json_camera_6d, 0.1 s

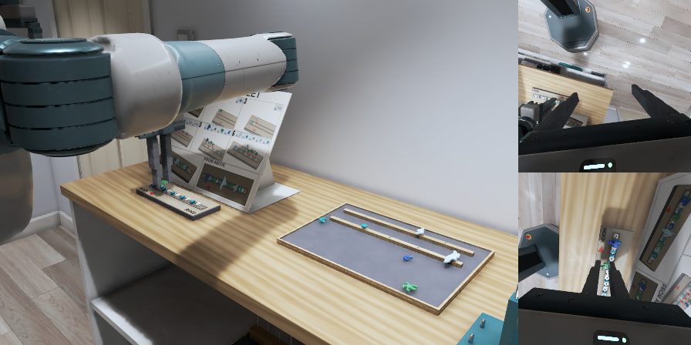R -240 15 1121, 1 94 34, 68 -25 69, 20. L -556 -211 1045, 1 94 34, -94 -11 32, 128. Base. Camera 456, -1 -94 -34
{"right": {"position": [-0.240, 0.015, 1.121], "rotation": [-0.735, -0.220, 0.642, 0.678, -0.253, 0.690], "gripper": 0.020}, "left": {"position": [-0.556, -0.211, 1.045], "rotation": [-0.337, 0.324, -0.884, -0.942, -0.106, 0.320], "gripper": 0.128}, "base": [0.000, 0.000, 0.000]}

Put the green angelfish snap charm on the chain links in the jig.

{"right": {"position": [-0.243, 0.019, 1.142], "rotation": [-0.619, -0.261, 0.741, 0.785, -0.220, 0.579], "gripper": 0.000}, "left": {"position": [-0.555, -0.211, 1.044], "rotation": [-0.337, 0.325, -0.884, -0.942, -0.107, 0.319], "gripper": 0.128}, "base": [0.000, 0.000, 0.000]}
